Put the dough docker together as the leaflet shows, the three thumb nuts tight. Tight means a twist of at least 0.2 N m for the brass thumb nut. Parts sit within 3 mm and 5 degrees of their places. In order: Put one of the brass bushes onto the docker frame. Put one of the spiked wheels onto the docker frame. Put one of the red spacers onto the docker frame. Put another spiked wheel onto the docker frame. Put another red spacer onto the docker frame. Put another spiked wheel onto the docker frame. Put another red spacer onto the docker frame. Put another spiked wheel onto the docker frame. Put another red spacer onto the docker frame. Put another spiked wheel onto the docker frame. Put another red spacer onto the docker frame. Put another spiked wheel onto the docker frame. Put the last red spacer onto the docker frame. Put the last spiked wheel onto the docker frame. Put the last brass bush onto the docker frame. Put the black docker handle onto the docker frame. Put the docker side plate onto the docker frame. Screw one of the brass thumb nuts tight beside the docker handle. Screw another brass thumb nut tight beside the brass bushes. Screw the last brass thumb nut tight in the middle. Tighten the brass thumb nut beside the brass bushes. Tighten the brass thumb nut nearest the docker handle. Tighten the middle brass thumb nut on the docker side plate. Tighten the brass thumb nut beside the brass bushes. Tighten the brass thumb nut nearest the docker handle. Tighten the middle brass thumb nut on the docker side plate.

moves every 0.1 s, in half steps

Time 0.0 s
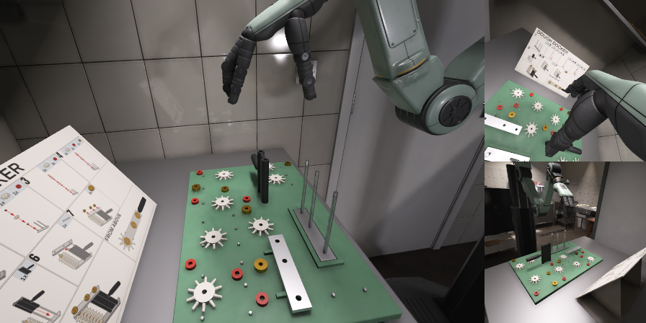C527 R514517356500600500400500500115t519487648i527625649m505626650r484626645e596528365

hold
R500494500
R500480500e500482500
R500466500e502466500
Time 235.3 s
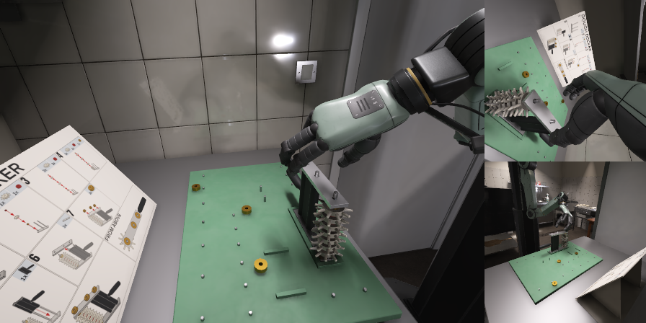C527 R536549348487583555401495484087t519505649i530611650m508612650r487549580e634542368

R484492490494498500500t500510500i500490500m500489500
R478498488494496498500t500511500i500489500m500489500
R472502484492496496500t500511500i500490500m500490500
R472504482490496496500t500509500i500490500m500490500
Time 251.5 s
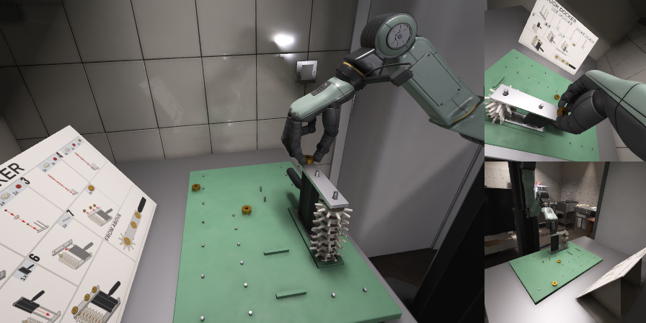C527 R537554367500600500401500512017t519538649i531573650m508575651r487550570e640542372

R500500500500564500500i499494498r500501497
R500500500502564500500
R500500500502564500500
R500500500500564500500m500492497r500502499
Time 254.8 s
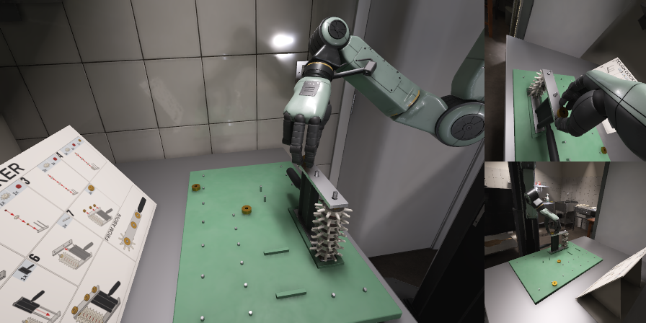C527 R537554368499600500445500416028t519533649i531579650m508580650r487548580e621541377

hold
hold
Rt500501500i500499500m500499500
R500500500502502500500t500505500i500495500m500495500
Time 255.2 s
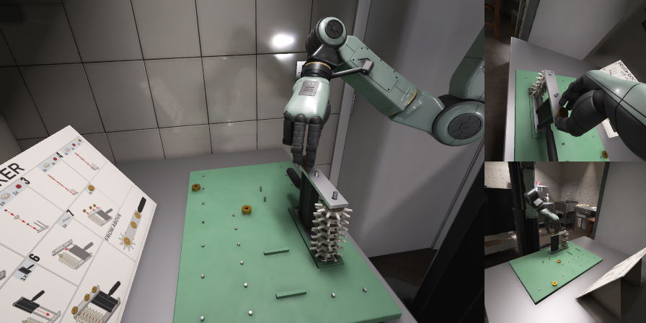C527 R537554367500600500449500414027t519533649i531579650m508579650r487548580e620540377

Ri500495500m500495500
R500502500502502500500t500505500i500495500m500495500
R500502498500504500500t500499500i500494500m500495500
R500500498500508500500t500504499i500498499m500498499
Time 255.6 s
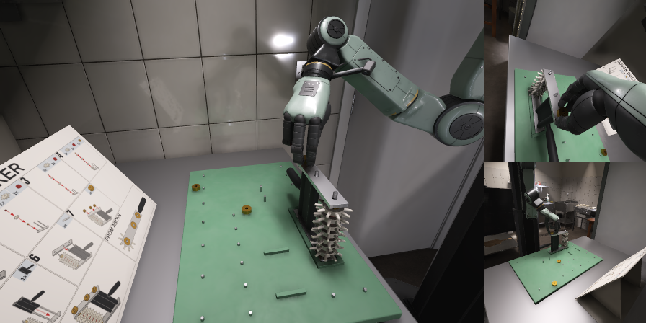C527 R537554367500600500447500415020t519534649i531573651m508574651r487548580e620540377

R500500500500518500500t501509497i499497498m500497498r500500498
R500502502500528500500t502515496i499496498m500496497r500500496
R500500500500544500500m500495498
R500500498500558500500i499495499r500500496
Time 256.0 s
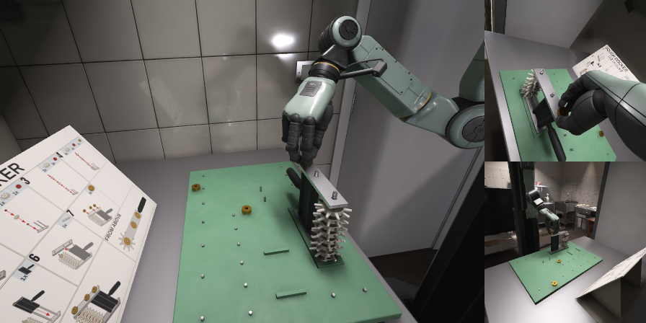C527 R537555368501600500430501429018t519537648i531574650m508575650r487548576e626541375

R502500498500564502500r500500497
R502500500502564502500i499494498r500500497
R500500500502564500500r500501497
R500500500500564500500
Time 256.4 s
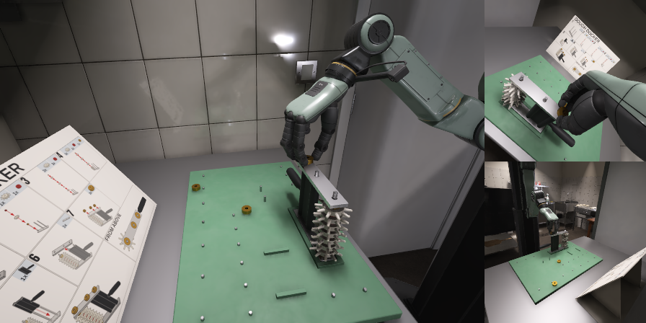C527 R537555367501600501403501476018t519537648i531574650m508575650r487549572e636542372

R500500500500564502500m499494498r500501497
R500500500502564502500
R500500500502564500500r500501497
R500500500500564500500
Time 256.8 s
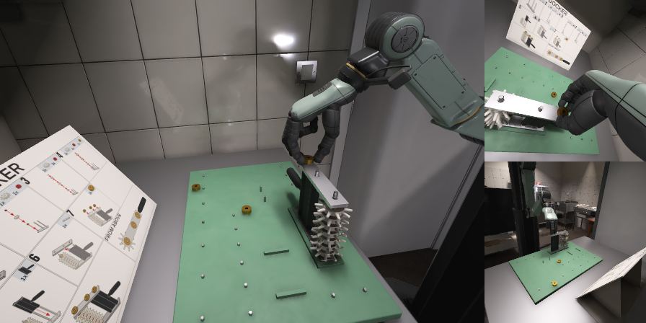C527 R537555367500600501403500524018t519537648i531574650m508575650r487550568e640542372

R498500500500564502500
R500500502500564500500r500501499
R500500502500564500500
R500500500502562500500
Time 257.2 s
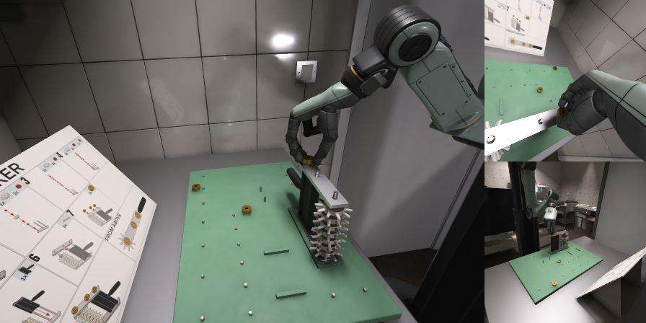C527 R537555367500600500426499567018t519537648i531574650m508574650r487551567e634542371

R500498500502550500500
R500498502500536498500
R500500502500518498500
hold
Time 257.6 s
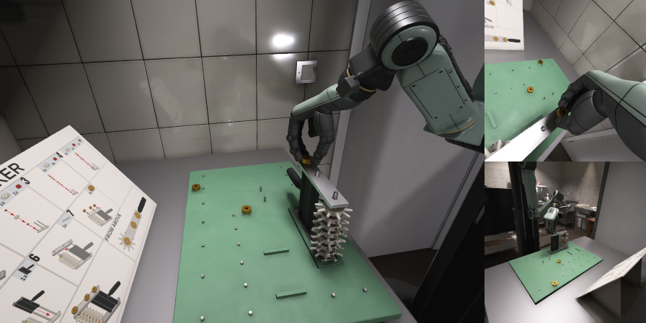C527 R537555367500600501442499582018t519537648i531574650m508574650r487551567e628542368

R500498500500500500500
hold
Rt501509498i499496499m500496498
Rt500503499i500499499m500499499
